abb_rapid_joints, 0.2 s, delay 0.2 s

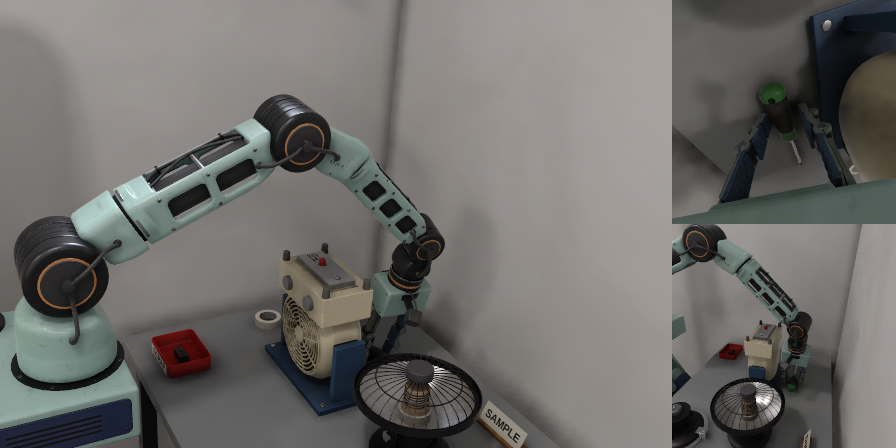R joints 2 59 6 76 14 50 83, 611 90 29, -7 26 -96, -100 1 7, 46. Torso joints 349. Base. Camera -111 -945 841, 47 79 -40, 87 -48 7
MoveAbsJ [1.7,59.1,5.5,75.6,13.8,49.8,82.8], vmax, fine, tool0;
g_MoveTo 45.5;
Set_torso [349.4];
Set_base [0.0,0.0,0.0];

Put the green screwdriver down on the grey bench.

MoveAbsJ [1.4,54.8,5.1,75.5,13.8,54.1,84.0], vmax, fine, tool0;
Set_base [-0.1,0.0,0.0];
